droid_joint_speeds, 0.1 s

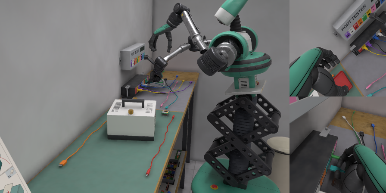R joints 98 -2 -106 72 -125 100 -13, 586 30 28, 46 8 -88, 17 -99 0, 2, tips 17 35 106, 19 57 108, 6 45 63, -10 43 56, -22 42 51. L joints -30 84 85 132 94 -96 36, 372 332 308, 0 0 -100, -100 0 0, 61, tips 15 -9 125, 21 -85 126, 4 -85 125, -12 -86 122, -27 -87 110. Torso joints 194. Base. Camera -232 1736 538, 42 -85 -30, -89 -45 1

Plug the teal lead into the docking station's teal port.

[-0.12, -0.15, 0.14, -0.34, -0.10, 0.11, -0.07, 1.00, 0.000, 0.000, 0.000, 0.000, 0.000, 0.000, 0.000, 0.000, 0.000, 0.000, 0.000, 0.000, 0.000, 0.000, 0.000, 0.00, 0.02, 0.00, -0.02, 0.00, 0.00, 0.00, 0.37, 0.000, 0.000, 0.000, 0.000, 0.000, 0.000, 0.000, 0.000, 0.000, 0.000, 0.000, 0.000, 0.000, 0.000, 0.000, -0.004, 0.000, 0.000, 0.00]
